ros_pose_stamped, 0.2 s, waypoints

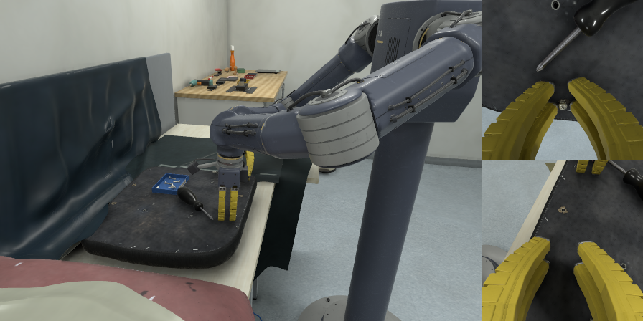R 521 3 95, 1 77 -64, 100 1 2, 31. L 559 204 82, 5 1 -100, 0 -100 -1, 15. Camera 548 957 563, -3 -92 -39, -100 3 1
right_pose: {position: {x: 0.5212, y: 0.0028, z: 0.0951}, orientation: {x: -0.633, y: -0.647, z: -0.307, w: 0.294}}
right_gripper: {position: 0.0306}
left_pose: {position: {x: 0.5586, y: 0.2043, z: 0.0822}, orientation: {x: -1.000, y: 0.001, z: -0.026, w: 0.003}}
left_gripper: {position: 0.0151}

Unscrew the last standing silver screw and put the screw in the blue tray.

right_pose: {position: {x: 0.5207, y: 0.0029, z: 0.0894}, orientation: {x: -0.636, y: -0.645, z: -0.303, w: 0.296}}
right_gripper: {position: 0.0299}
left_pose: {position: {x: 0.5573, y: 0.1973, z: 0.0822}, orientation: {x: -0.967, y: 0.255, z: -0.026, w: -0.004}}
left_gripper: {position: 0.0140}
